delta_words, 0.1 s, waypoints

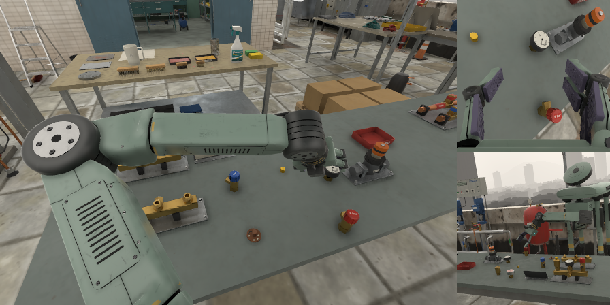R 246 384 401, 50 73 47, 87 -43 -25, 84. Base. Head -7 40. Camera 537, 0 65 76, 100 0 0

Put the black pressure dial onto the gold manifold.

R right 55 down 40 away 35 tipnear 1 ccw 18 tipright 10 B500500500 E501500
